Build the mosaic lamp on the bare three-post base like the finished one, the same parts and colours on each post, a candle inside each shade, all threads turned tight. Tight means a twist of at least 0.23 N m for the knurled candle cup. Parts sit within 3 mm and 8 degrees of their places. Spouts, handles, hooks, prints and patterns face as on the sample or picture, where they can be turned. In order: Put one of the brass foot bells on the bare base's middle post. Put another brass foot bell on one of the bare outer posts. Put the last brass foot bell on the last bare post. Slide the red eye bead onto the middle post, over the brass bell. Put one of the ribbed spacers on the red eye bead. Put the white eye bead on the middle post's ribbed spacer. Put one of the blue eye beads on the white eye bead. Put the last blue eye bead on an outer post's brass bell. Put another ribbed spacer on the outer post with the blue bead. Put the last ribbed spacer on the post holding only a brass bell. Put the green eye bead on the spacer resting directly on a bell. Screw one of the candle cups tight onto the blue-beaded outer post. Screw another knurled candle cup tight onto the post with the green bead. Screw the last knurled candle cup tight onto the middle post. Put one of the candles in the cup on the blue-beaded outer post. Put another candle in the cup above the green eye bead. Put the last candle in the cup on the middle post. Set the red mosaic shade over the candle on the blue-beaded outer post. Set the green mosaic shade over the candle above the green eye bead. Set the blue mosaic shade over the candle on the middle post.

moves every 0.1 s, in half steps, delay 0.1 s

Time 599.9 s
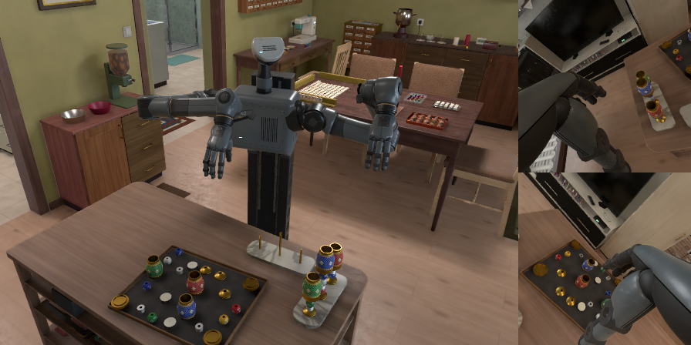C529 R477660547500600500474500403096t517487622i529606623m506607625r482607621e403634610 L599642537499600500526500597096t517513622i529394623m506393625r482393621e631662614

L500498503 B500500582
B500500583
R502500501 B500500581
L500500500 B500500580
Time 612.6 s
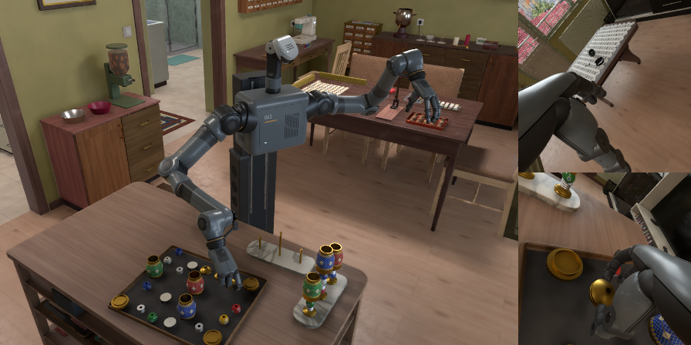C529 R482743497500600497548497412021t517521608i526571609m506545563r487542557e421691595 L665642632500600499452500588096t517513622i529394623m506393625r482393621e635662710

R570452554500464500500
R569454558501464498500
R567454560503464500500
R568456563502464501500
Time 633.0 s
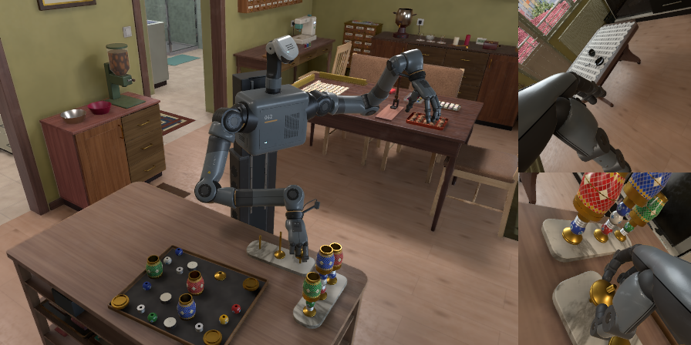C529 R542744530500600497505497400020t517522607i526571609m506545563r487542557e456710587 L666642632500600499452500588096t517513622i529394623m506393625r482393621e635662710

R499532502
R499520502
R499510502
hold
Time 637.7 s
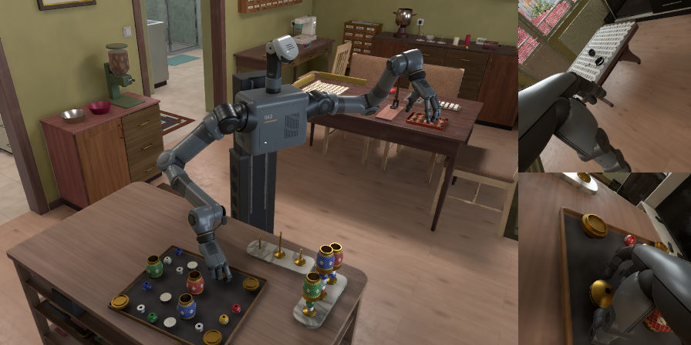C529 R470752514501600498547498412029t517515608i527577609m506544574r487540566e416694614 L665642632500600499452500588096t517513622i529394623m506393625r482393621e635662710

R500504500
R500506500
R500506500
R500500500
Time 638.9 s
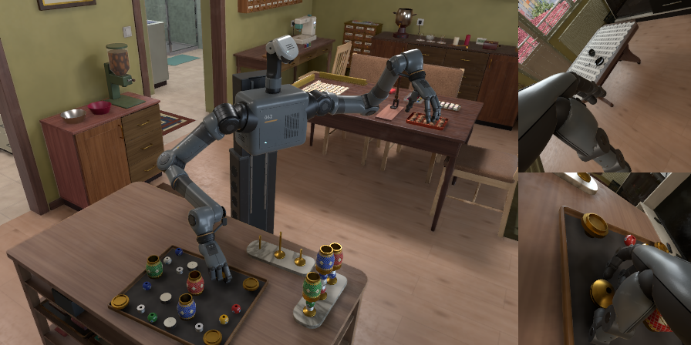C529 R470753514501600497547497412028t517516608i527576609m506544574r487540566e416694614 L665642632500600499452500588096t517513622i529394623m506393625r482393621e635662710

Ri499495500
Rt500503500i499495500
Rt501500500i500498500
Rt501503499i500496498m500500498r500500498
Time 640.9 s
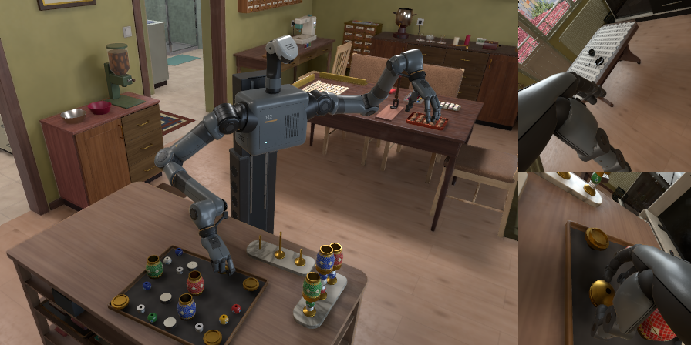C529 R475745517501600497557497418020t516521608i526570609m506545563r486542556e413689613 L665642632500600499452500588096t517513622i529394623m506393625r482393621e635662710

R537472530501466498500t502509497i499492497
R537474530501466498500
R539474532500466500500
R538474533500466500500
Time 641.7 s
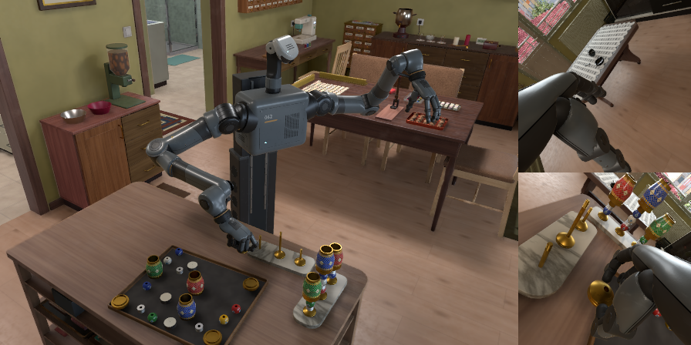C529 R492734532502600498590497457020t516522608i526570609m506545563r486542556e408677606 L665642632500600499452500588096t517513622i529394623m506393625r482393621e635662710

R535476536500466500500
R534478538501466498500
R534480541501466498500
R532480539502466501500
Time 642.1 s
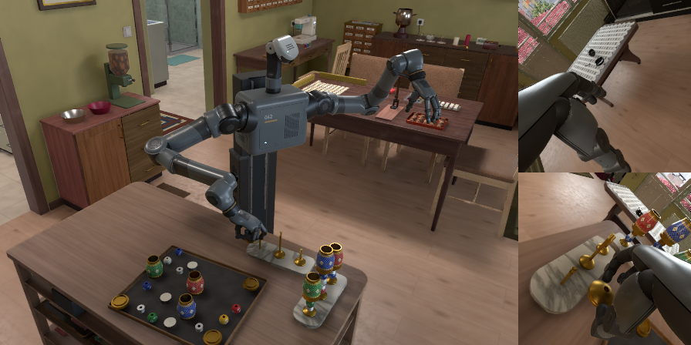C529 R499730539503600499598497479020t516522608i526570609m506545563r486542556e408674603 L665642632500600499452500588096t517513622i529394623m506393625r482393621e635662710

R531484538502468501500
R528486533501472498500
R521494528501480498500
R515500523500488500500
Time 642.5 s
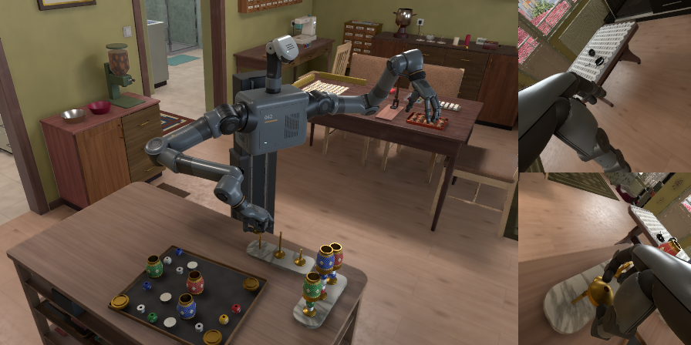C529 R506727547502600500600498503020t516522608i526570609m506545563r486542556e410673598 L666642632500600499452500588096t517513622i529394623m506393625r482393621e635662710

R510502513
R503502505
hold
hold
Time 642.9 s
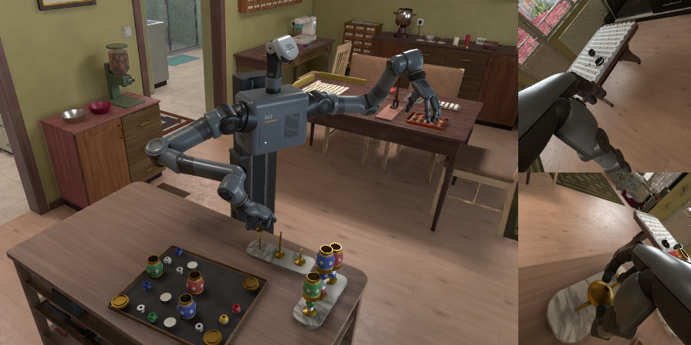C529 R507727549502600500600498505020t516522608i526570609m506545563r486542556e410673597 L665642632500600499452500588096t517513622i529394623m506393625r482393621e635662710

hold
R501502498
R500506497
R500510497
R500512497
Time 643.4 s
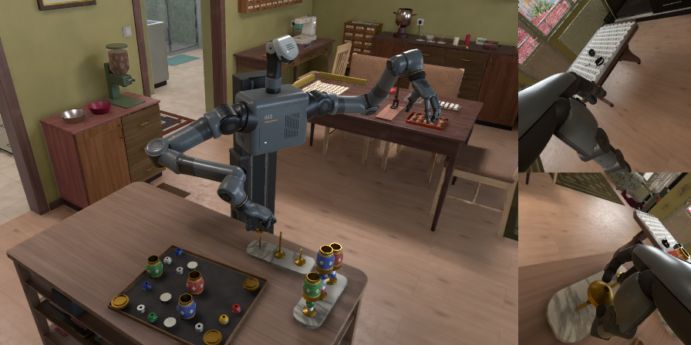C529 R507728549502600500600498505020t516522608i526570609m506545563r486542556e410674597 L666642632500600499452500588096t517513622i529394623m506393625r482393621e635662710

R500510497
R501510498
R501510498
R500510500
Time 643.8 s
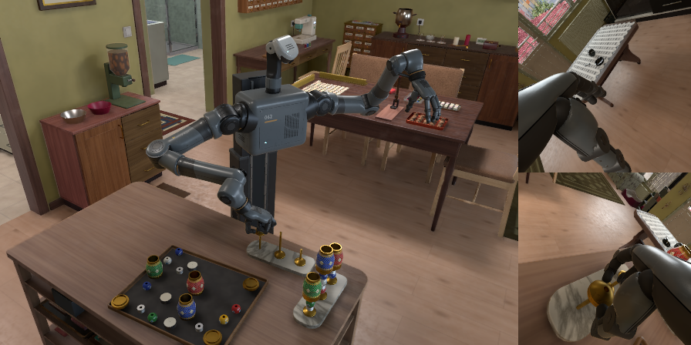C529 R507731548502600500600498505020t516522608i526570609m506545563r486542556e411675597 L665642632500600499452500588096t517513622i529394623m506393625r482393621e635662710

R500510500
R500512500
R500498500
hold
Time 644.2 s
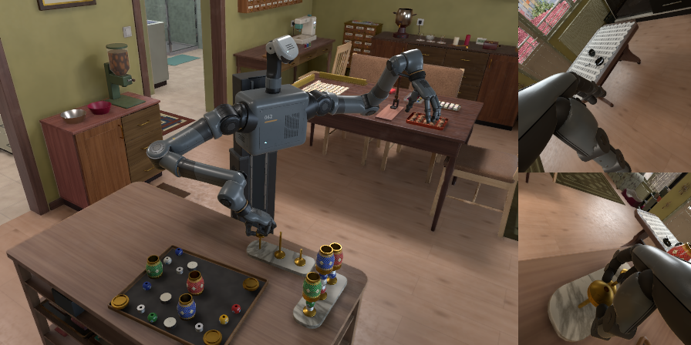C529 R507733548502600500600498505020t516522608i526570609m506545563r486542556e411676597 L665642632500600499452500588096t517513622i529394623m506393625r482393621e635662710

hold
hold
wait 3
R500502500
R500506500
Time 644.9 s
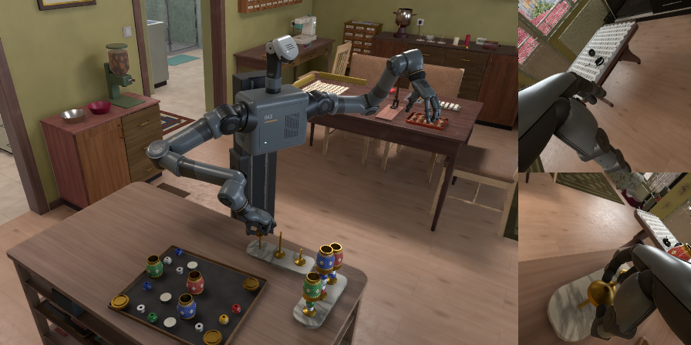C529 R507732548502600500600498505020t516522608i526570609m506545563r486542556e411675597 L665642632500600499452500588096t517513622i529394623m506393625r482393621e635662710

R500506500
R500506500
R499508502
R499510502
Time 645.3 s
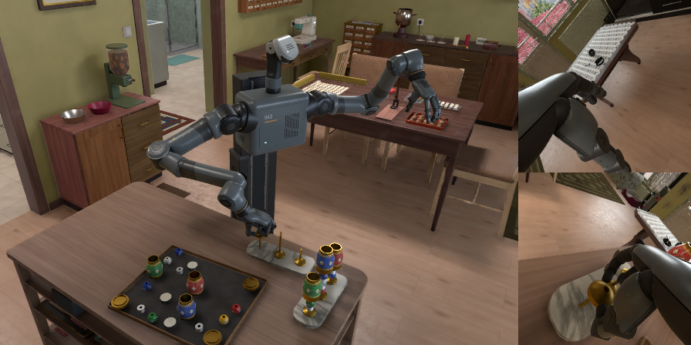C529 R507734548502600500600498505020t517522608i526570609m506545563r486542556e411676597 L665642632500600499452500588096t517513622i529394623m506393625r482393621e635662710

R500498500
Rt502508498i499491496
R500496500
hold
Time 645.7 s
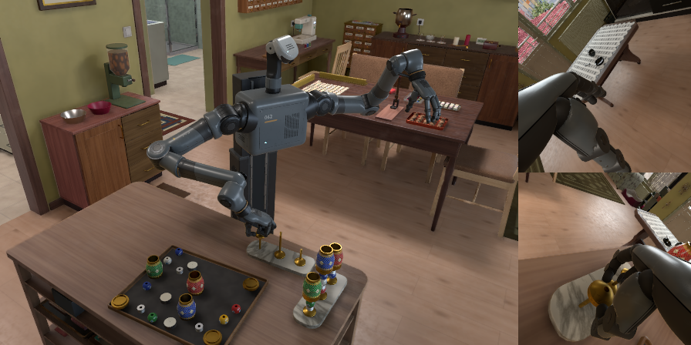C529 R507734548502600500600498505020t517522608i526570609m506545563r486542556e411676597 L665642632500600499452500588096t517513622i529394623m506393625r482393621e635662710

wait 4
R500500503
hold
R497500500
hold
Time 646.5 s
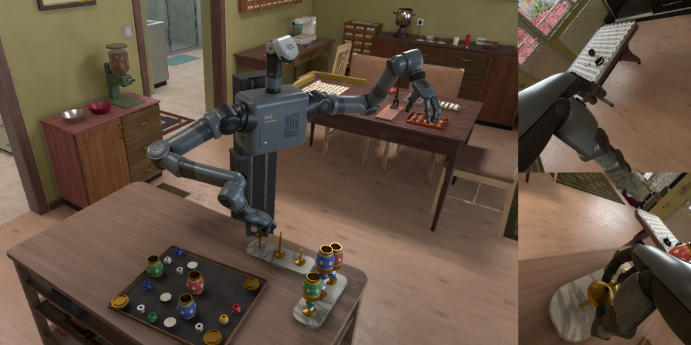C529 R507734549502600500600498505020t517522608i526570609m506545563r486542556e411676597 L665642632500600499452500588096t517513622i529394623m506393625r482393621e635662710

R498502499
R500500497
hold
R501500498
hold
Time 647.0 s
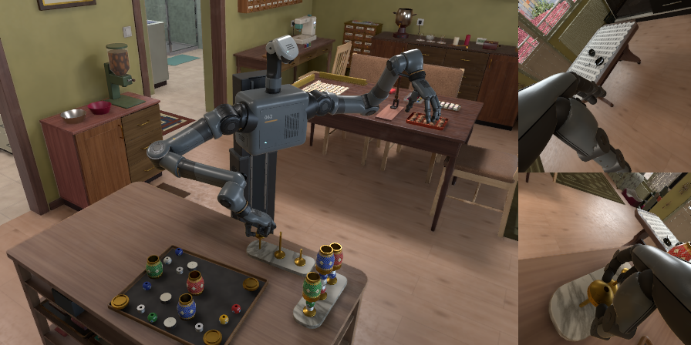C529 R507734548502600500600498505020t517522608i526570609m506545563r486542556e411676597 L665642632500600499452500588096t517513622i529394623m506393625r482393621e635662710

R502500501
hold
R500500503
hold
R499502502
R498502499
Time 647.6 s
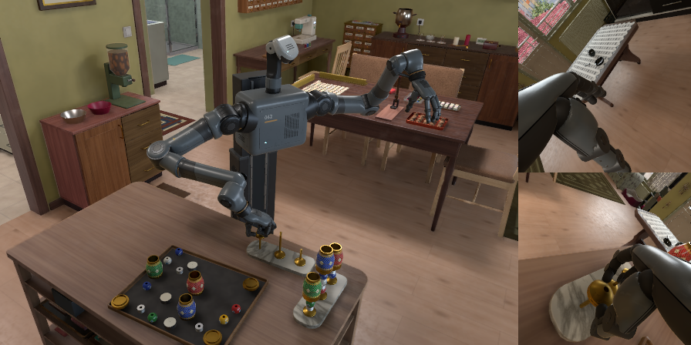C529 R507734549502600500600498505020t517522608i526570609m506545563r486542556e411676597 L665642632500600499452500588096t517513622i529394623m506393625r482393621e635662710

hold
hold
R500492500
R500484500
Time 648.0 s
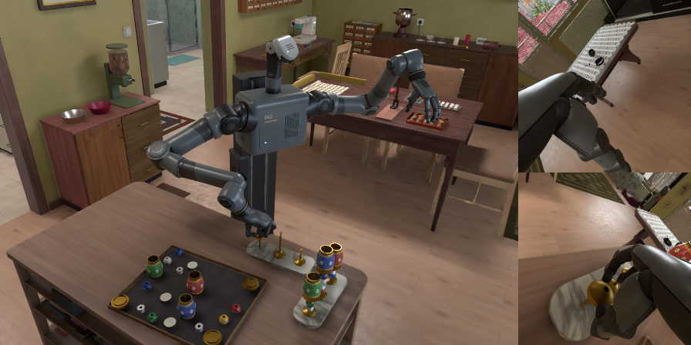C529 R507735548502600500600498505020t517522608i526570609m506545563r486542556e411676597 L665642632500600499452500588096t517513622i529394623m506393625r482393621e635662710

R499476502
R500470500
R500474500
R500482500
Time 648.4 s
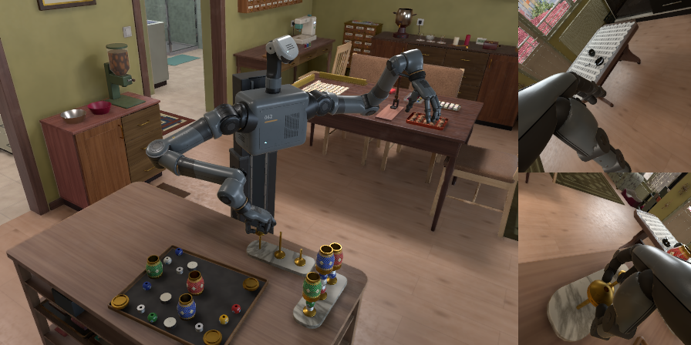C529 R507730549502600500600498505020t517522608i526570609m506545563r486542556e411674597 L665642632500600499452500588096t517513622i529394623m506393625r482393621e635662710

R500492500
hold
hold
hold
R500504500
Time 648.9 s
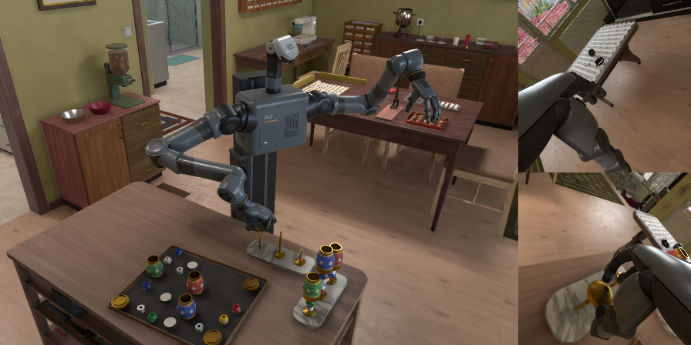C529 R507728549502600500600498505020t517522608i526570609m506545563r486542556e410673597 L665642632500600499452500588096t517513622i529394623m506393625r482393621e635662710

R500508500
R501510498
R501512498
R500512500
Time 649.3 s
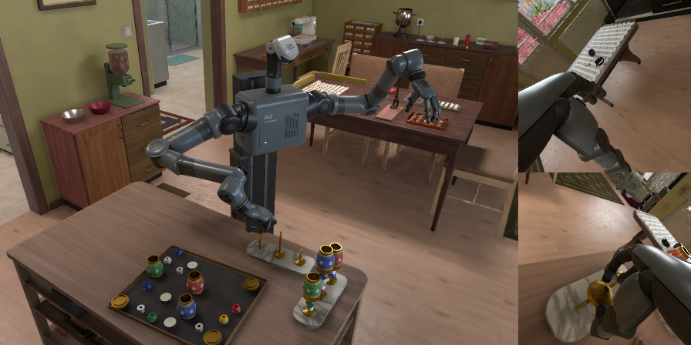C529 R507729548502600500600498505020t517522608i526570609m506545563r486542556e411674597 L665642632500600499452500588096t517513622i529394623m506393625r482393621e635662710

R500510500
R500510500
R500512500
R500512500
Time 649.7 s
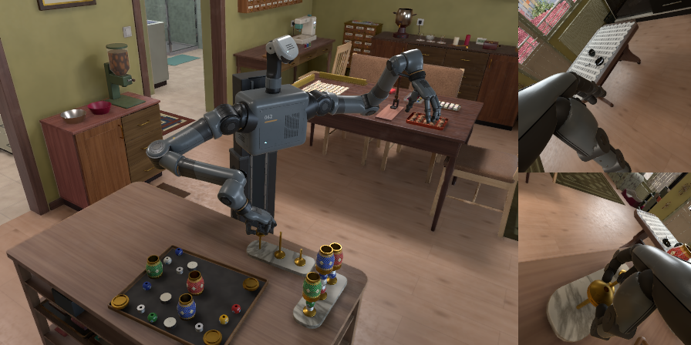C529 R507732548502600500600498505020t517522608i526570609m506545563r486542556e411675597 L665642632500600499452500588096t517513622i529394623m506393625r482393621e635662710

R500510500498500499500
R500510500
R499512502
R500512500
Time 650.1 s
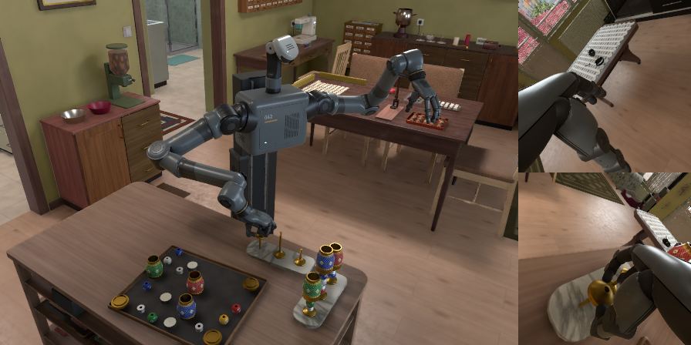C529 R507734548503600500600497505020t517522608i526570609m506545563r486542556e411676597 L665642632500600499452500588096t517513622i529394623m506393625r482393621e635662710

R500510500
hold
R500498500
hold
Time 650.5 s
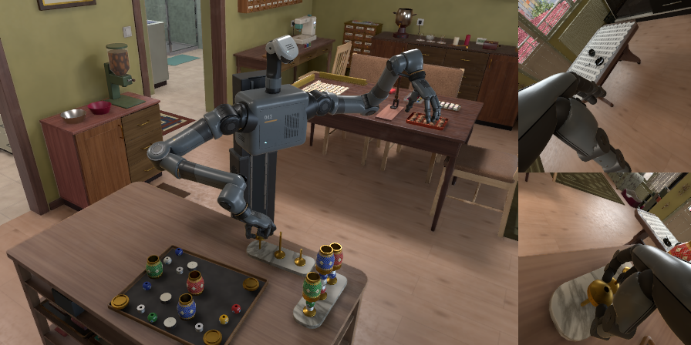C529 R507736548503600500600497505020t517521608i526570609m506545563r486542556e411677598 L665642632500600499452500588096t517513622i529394623m506393625r482393621e635662710

hold
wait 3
R500506500
R500516500
R500530500
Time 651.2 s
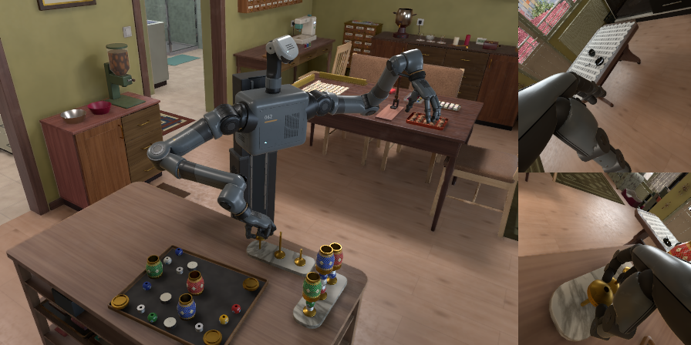C529 R507737548503600500600497505020t517521608i526570609m506545563r486542556e412677598 L665642632500600499452500588096t517513622i529394623m506393625r482393621e635662710

R502542501
R502548501
R501544498
R500534500
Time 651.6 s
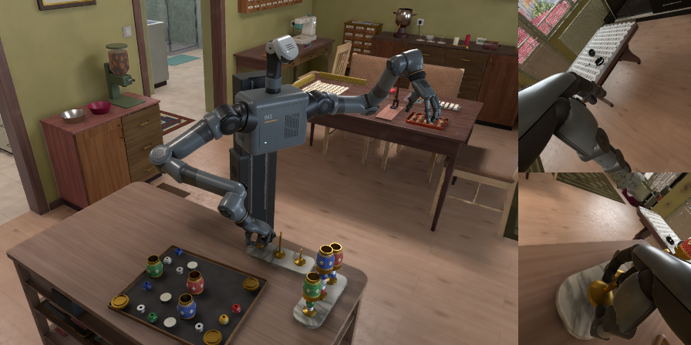C529 R507746548503600500600497505020t517521608i526570609m506545563r486542556e413681598 L665642632500600499452500588096t517513622i529394623m506393625r482393621e635662710

R502522501
hold
R500502500
R500502500
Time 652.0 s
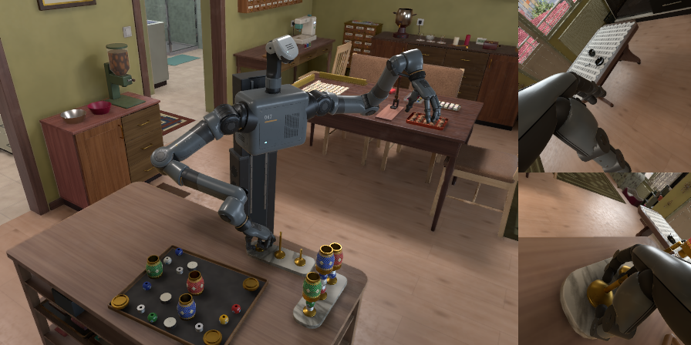C529 R507750548503600500600497505020t517521608i526570608m506545563r486542556e414683598 L665642632500600499452500588096t517513622i529394623m506393625r482393621e635662710

hold
Rt501506498i500494498
R500504500t500502499i500498499
Rt500499500i500501500
Rt500498500
R500500500t500497500i500502501
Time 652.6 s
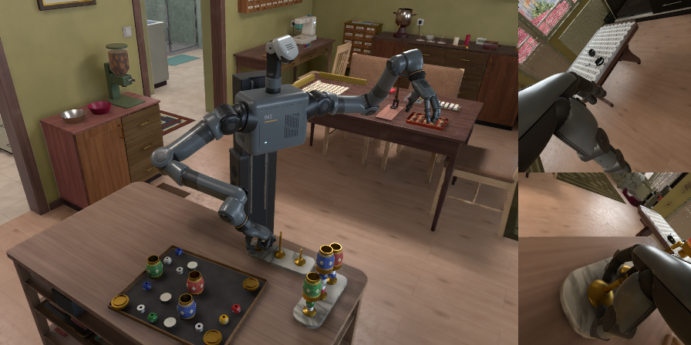C529 R507750548503600500600497505021t517520608i526570608m506545563r486542556e414683598 L665642632500600499452500588096t517513622i529394623m506393625r482393621e635662710

R500486500t500497500i500503501
R500468500t500495500i500506500m500499502r500499502
R500446500t500497500m500499505r500499505
R498428499i500504500m500500506r500499505
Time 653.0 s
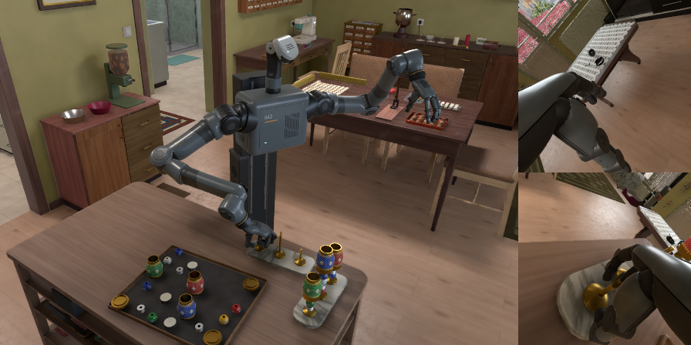C529 R507743548503600499600497505029t517515608i527576608m506544565r487542558e413680598 L665642632500600499452500588096t517513622i529394623m506393625r482393621e635662710

R500412500502500501500m500500506r500499505
R500406500m500500506r500499505
R501414498502500504500m500499505r500499505
R501426498
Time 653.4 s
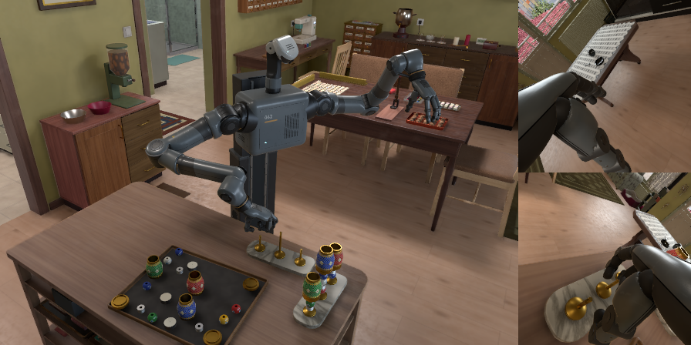C529 R507726548502600500600498505029t517515608i527577609m506544572r487540564e411674597 L665642632500600499452500588096t517513622i529394623m506393625r482393621e635662710

R501448498500498503500
R500468500
R500484500502500501500
hold
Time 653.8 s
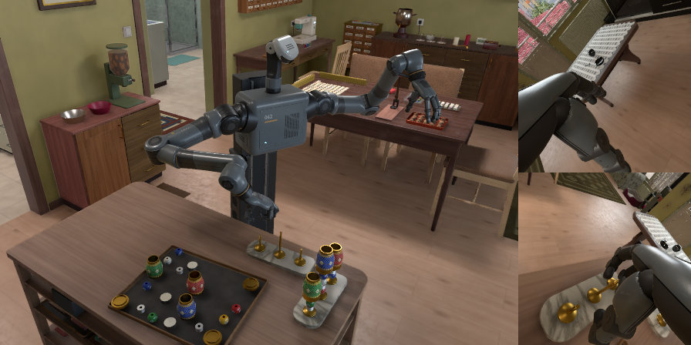C529 R507716548500600500600500505029t517515608i527577609m506543574r487540566e410669594 L666642632500600499452500588096t517513622i529394623m506393625r482393621e635662710

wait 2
Ri500501502
Rt500496507i500507510
Rt500487513i501517515
Rt501477513i502522512
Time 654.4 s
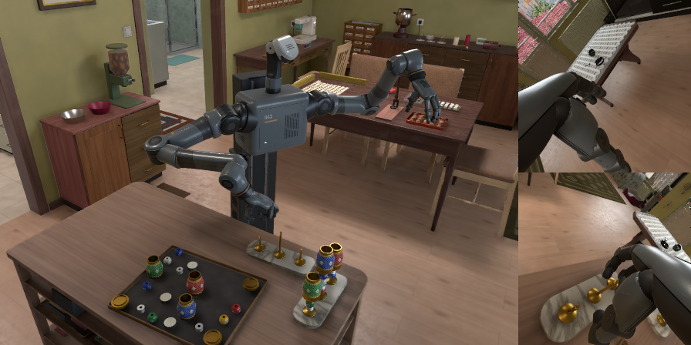C529 R507716548500600501600500505034t516513612i527582616m506543574r487540566e410669594 L665642632500600499452500588096t517513622i529394623m506393625r482393621e635662710

Rt500477506
hold
Rt500494499i500504499
hold
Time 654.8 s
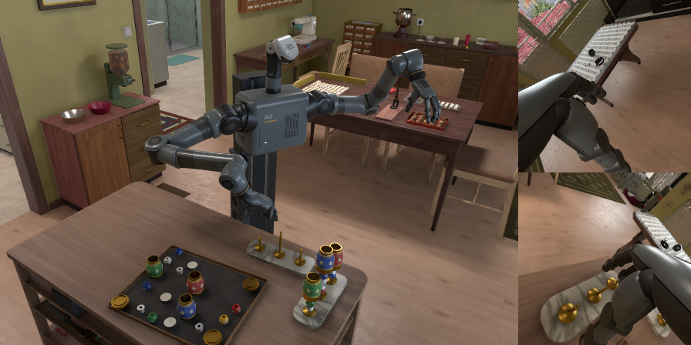C529 R507716548500600501600500505069t517488622i529603624m506543574r487540566e410669594 L665642632500600499452500588096t517513622i529394623m506393625r482393621e635662710

hold
Rt500499500
R498500499t500509502i499493502
R497498487t500515502i499487502
R497496475500504500500t500517501i498485501
R496500463500514500500t500512500i499489500
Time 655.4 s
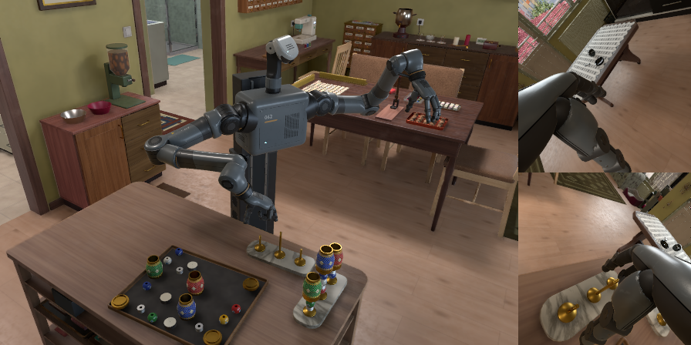C529 R507715547500600501600500505059t517495624i528598625m506543574r487540566e411669594 L665642632500600499452500588096t517513622i529394623m506393625r482393621e635662710

R494504457500524500500t500510500i499490500
R492508450500532500500t500512500i499489500
R492512447500536500500t500508500i499489500
R492514447500536500500t500504500i499495500
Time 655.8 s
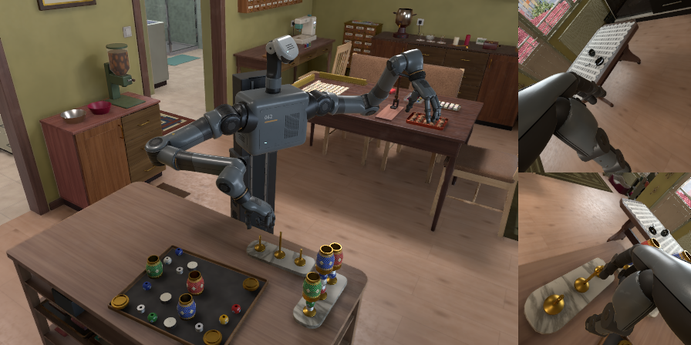C529 R506717536500600501599501485033t517513624i527581625m506543574r487540566e412670592 L665642632500600499452500588096t517513622i529394623m506393625r482393621e635662710

R490512446497536500500t500501500i500495500
R487514446497538500500
R486516447499538502500t500502500
R488514449500536500500t500499500
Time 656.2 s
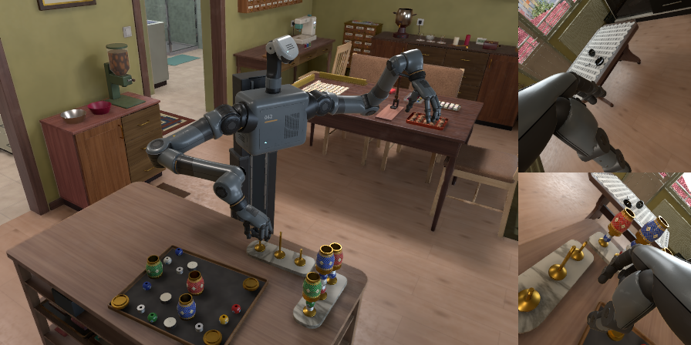C529 R503720524500600501591501458028t517515624i526575625m506543574r487540566e413672590 L666642632500600499452500588096t517513622i529394623m506393625r482393621e635662710

R489514447500536500500t500504500i500495499
R486516447499536502500t500502500i500500499
R485518449497536500500t500503500i500501500
R483516448497536500500
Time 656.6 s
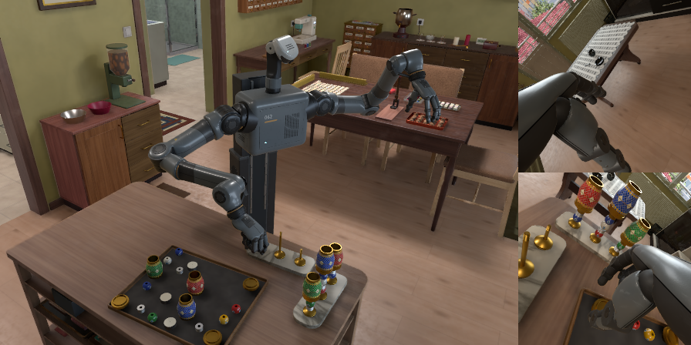C529 R501722514500600501578501437024t517517624i526572625m506543574r487540566e415675589 L665642632500600499452500588096t517513622i529394623m506393625r482393621e635662710

R483516448500536500500
R483518448500536500500
R485518449499536502500
R484518451499536502500
